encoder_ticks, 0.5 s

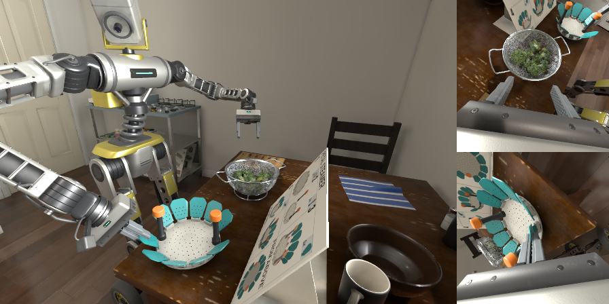R joints 51 78 -92 101 118 -22 27, 397 -306 79, 38 52 -77, -45 -62 -64, 1. L joints 9 69 -15 110 95 -61 -43, 421 276 203, 31 -57 -76, -88 -48 0, 76. Torso joints 463. Base. Camera 796 -573 484, -46 81 -37, 87 49 1
2634,2937,1000,3201,3385,1796,2356,1,2152,2828,1873,3303,3126,1354,1554,76,463,0,0,2048

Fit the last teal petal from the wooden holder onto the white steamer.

2634,2931,997,3197,3375,1801,2366,0,2152,2828,1873,3303,3126,1354,1554,76,463,0,0,2048
